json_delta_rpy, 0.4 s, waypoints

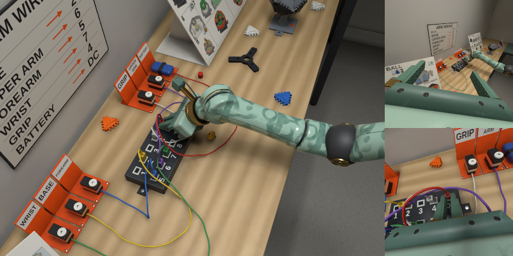R 705 -256 48, 72 1 -69, 0 -100 -2, 10. L 454 296 404, 65 -72 -24, -76 -63 -18, 110. Base. Camera 392 231 826, 25 -52 -82, -92 -39 -4

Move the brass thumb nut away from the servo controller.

{"right": {"position": {"x": -5.0, "y": -1.0, "z": 2.6}, "rotation": {"roll": 0.0, "pitch": 0.1, "yaw": 0.0}, "grip": 0.20}, "left": {"position": {"x": -0.2, "y": -0.1, "z": -0.1}}, "base": {"forward": -0.1, "left": 0.0, "turn_left": 0.0}}
